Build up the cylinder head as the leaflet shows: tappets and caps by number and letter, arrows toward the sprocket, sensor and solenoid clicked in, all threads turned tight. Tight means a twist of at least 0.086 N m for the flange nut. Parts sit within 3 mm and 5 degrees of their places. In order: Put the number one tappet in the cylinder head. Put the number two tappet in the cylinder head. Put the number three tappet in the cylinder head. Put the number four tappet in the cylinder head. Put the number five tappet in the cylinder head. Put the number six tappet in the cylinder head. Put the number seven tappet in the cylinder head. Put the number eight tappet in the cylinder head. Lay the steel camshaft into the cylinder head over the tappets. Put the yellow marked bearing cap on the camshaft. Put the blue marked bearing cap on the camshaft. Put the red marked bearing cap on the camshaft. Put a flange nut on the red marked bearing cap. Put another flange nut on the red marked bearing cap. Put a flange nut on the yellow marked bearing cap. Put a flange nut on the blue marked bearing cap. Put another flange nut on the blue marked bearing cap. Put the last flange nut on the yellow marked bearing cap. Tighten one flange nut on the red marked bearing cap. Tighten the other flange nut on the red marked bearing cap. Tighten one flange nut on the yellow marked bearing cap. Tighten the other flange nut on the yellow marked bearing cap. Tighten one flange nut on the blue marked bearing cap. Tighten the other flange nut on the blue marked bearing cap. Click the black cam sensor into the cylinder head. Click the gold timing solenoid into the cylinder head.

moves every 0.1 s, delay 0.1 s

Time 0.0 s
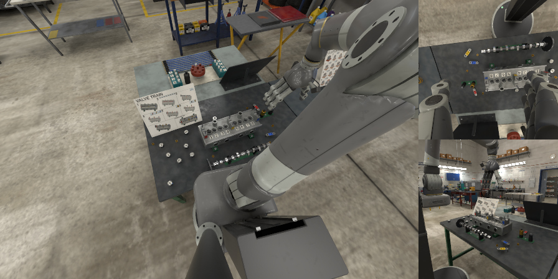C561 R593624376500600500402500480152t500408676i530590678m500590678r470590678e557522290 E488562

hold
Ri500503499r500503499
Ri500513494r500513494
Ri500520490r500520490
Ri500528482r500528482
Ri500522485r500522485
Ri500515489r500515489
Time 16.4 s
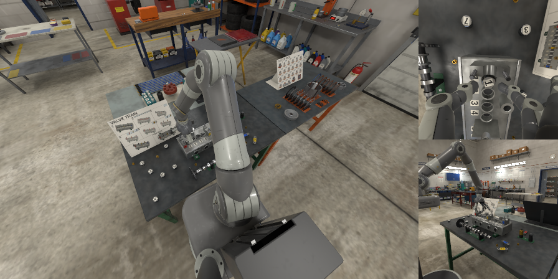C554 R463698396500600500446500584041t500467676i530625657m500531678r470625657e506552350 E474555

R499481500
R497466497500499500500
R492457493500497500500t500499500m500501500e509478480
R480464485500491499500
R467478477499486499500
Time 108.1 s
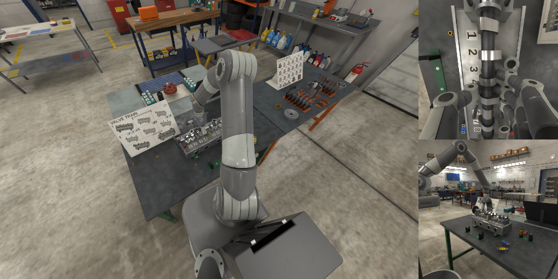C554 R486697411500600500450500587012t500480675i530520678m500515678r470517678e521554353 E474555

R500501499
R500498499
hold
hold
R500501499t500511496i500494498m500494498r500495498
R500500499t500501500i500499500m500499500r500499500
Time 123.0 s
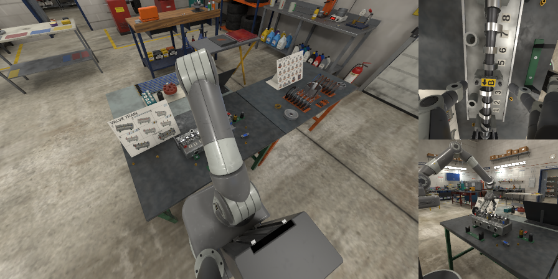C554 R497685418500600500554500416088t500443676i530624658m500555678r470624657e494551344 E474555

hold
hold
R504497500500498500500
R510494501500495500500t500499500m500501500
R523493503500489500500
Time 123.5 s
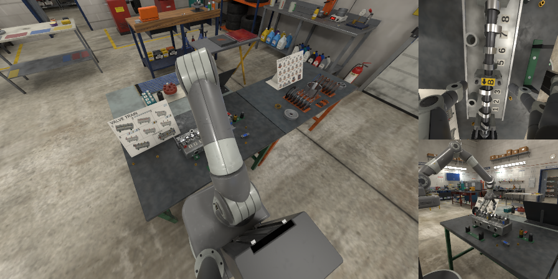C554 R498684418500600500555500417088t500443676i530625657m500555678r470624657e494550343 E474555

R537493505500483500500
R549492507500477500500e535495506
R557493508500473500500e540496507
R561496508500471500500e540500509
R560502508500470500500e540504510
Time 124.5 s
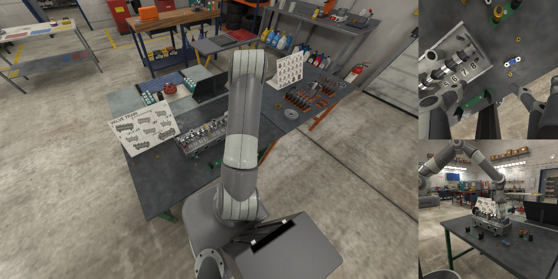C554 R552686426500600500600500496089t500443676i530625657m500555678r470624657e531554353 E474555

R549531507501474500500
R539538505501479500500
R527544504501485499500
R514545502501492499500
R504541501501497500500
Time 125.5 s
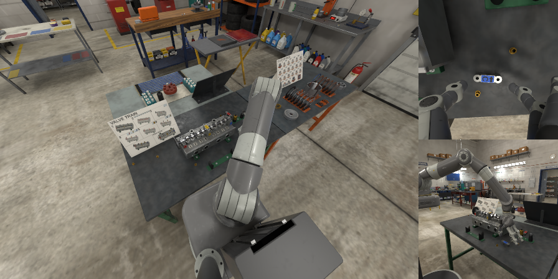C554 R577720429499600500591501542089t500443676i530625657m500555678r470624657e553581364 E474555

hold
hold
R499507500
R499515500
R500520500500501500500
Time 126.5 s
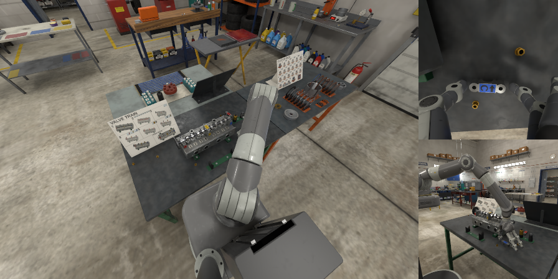C554 R577732429500600500591500541089t500443676i530625657m500555678r470624657e554589367 E474555

hold
Rt500504500m500496500
Rt500511495m500488495
Rt500502500m500498500
Rt500507500i500497503m500491500r500497503
Rt500505501i500499501m500494500r500500501
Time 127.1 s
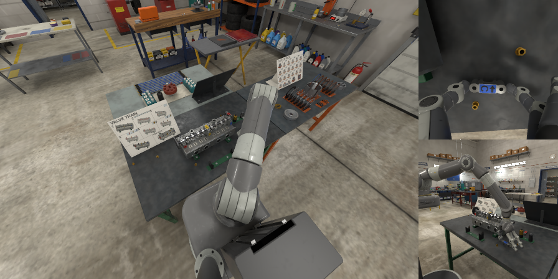C554 R577732429500600500591500541075t500449674i530625657m500548676r470624657e554589367 E474555

Rt500510499i500496504m500486497r500496503
Rt500513498i500494505m500482496r500494505
Rt500517497i500493506m500477495r500491507
Rt500516497i500492506m500478495r500494505
R500498500t500514498i500492506m500479496r500496503
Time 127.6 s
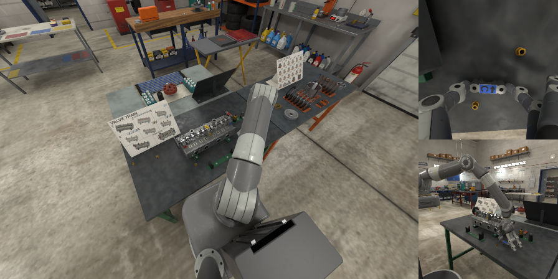C554 R577732429500600500591500541071t500452675i530619662m500545676r470615665e554589367 E474555

R500492500i500492506m500480496r500498501
R499483500500499500500t500513498i500492505r500497502
R495474501500493500500i500493504m500481496r500497502
R492467503500486500500i500496502r500495503
R487464505499478499500i500494503r500497502
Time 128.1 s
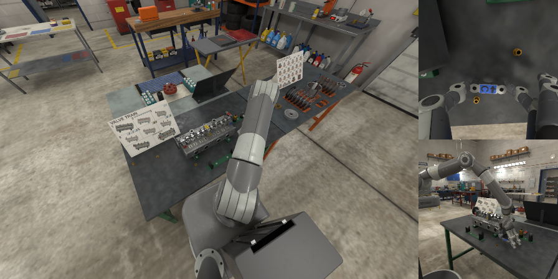C554 R576725429500600501589500546070t500452675i530606671m500545676r470609670e553584365 E474555

R484462507499472499500i500493503r500498501
R482462507499469500500t500512498i500493503m500482497r500498501
R483461507499468501500i500494503
R483461508499469501500i500496502r500497501
R482462508500469500500r500497501
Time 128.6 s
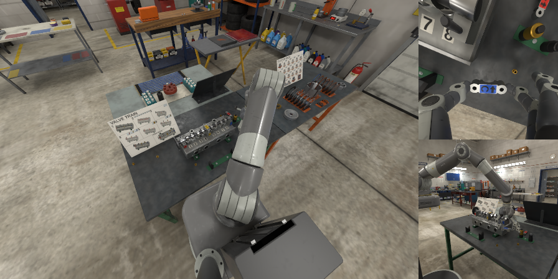C554 R568704433500600500554500584070t500452675i530598675m500545676r470604672e551570360 E474555

R480465508500469500500i500498501r500497501
R478468509499469500500r500495502
R475472511499469500500r500495502e497493496
R471477512499469500500r500495502e496497499
R469482513500470500500
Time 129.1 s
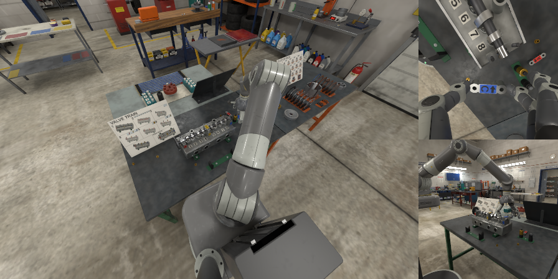C554 R555685438500600500495500600070t500452675i530595676m500545676r470598675e549562355 E474555

R468488514500472500500
R473493512500478500500
R478498509500483500500
R487504505500490500500
R494508502500496500500
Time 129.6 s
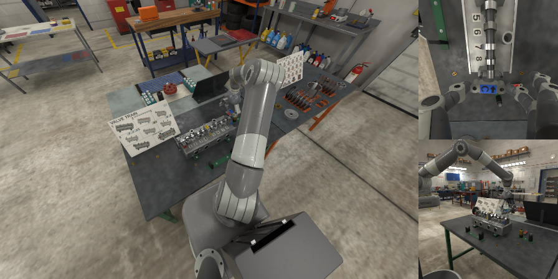C554 R540679444500600500450500586070t500452674i530595676m500546676r470595676e545563357 E474555

R499506501t500514498m500478496
R500502500t500515497m500476495
Rt500516497
R500500500
hold
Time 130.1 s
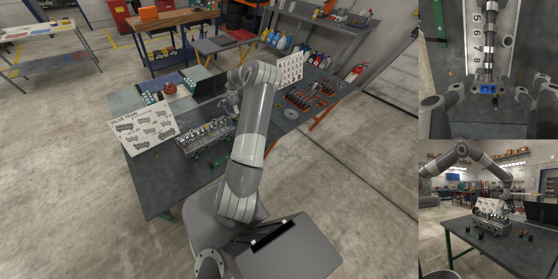C554 R539682445500600500446500584070t500452674i530595676m500545676r470595676e544565359 E474555

hold
hold
R500504499
R500509498
R500511498
R499510500
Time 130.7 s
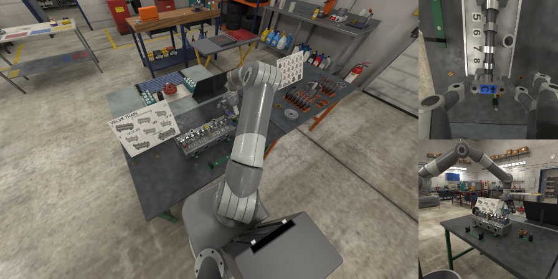C554 R539684445500600500447500585070t500452674i530595676m500545676r470595676e544565359 E474555

R499513500
R500516500
R500515500
R500511500
R500505499
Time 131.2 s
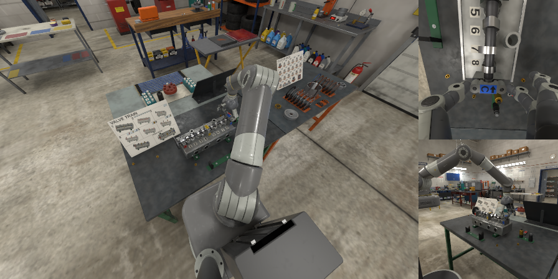C554 R539692445500600500447500585070t500452674i530595676m500546676r470595676e544569361 E474555

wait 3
Rt500508499m500488498
Rt500501500m500499500
Rt500498500m500501502
Rt500497501m500502502
Rt500496501m500503502
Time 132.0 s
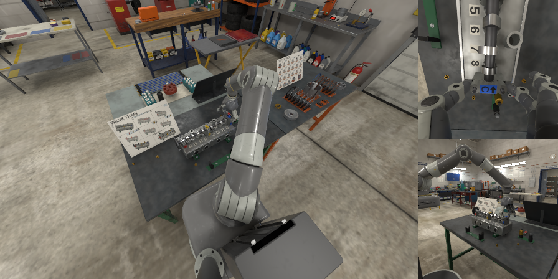C554 R539693445500600500447500585073t500451675i530595676m500548677r470595676e545570362 E474555

Rt500490501i500509496m500508500r500508496
Rt500488501i500517491m500511500r500516491
Rt500489501i500520488r500517491
R500498500t500494500i500519487r500516490
R500495500t500499500i500513490r500513491
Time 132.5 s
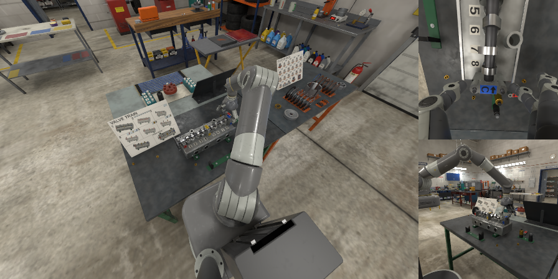C554 R539693444500600500447500585095t500440676i530609669m500558678r470608669e545570362 E474555

R500489500i500509492r500511491
R500483500t500501500
R500482500i500503497r500505496
R500487500
R500492500i500501499
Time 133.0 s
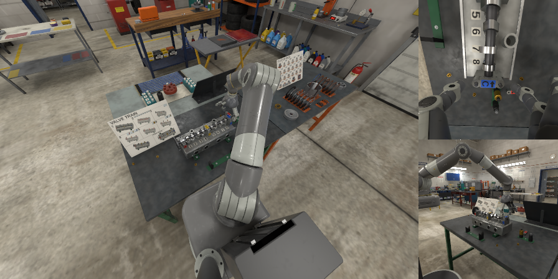C554 R539687445500600501447500585098t500438676i530623658m500560678r470624658e544566360 E474555

hold
hold
Ri500501500
hold
R500497500
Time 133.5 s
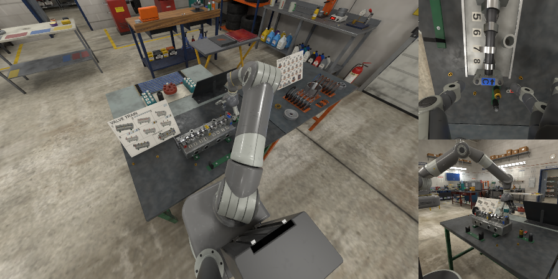C554 R539685445500600500447500585098t500438676i530625656m500560678r470625657e544565359 E474555

R500491500
R499480498
R499468496
R499460493
R499457490e502477482
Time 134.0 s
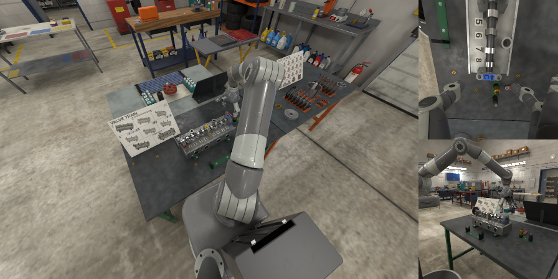C554 R539674443500600501447500585098t500438676i530625657m500560678r470625657e543561356 E474555

R499459489e502479482
R500466490e499483485
R500476493e498488490
R499485496e498493494
R500492498
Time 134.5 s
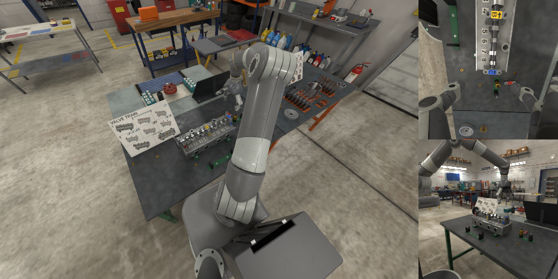C554 R538656439500600501447499584098t500438676i530625657m500560678r470625657e543550347 E474555

R500497499
hold
hold
hold
B500500497
B500500488
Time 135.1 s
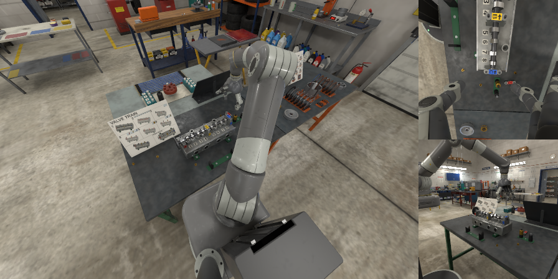C554 R538654438500600500447500585098t500438676i530625657m500560678r470625657e543549346 E474555

B500500475
R502500500 B500500462
B500500451
R502500500 B500500442
B500500434
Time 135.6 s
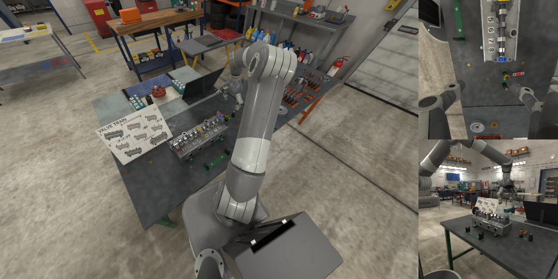C554 R538654438501600500447500585098t500438676i530625657m500560678r470625657e543549346 E474555

R501500499 B500500429
B500500427
B500500426
R500500500 B500500427
B500500432
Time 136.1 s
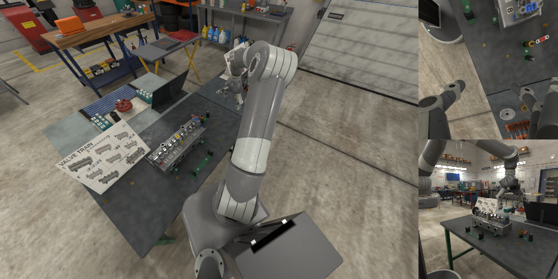C554 R539654438500600500447500585098t500438676i530625657m500560678r470625657e543549346 E474555

B500500438
B500500447
R499499500 B500500457
R498499500 B500500469
B500500482
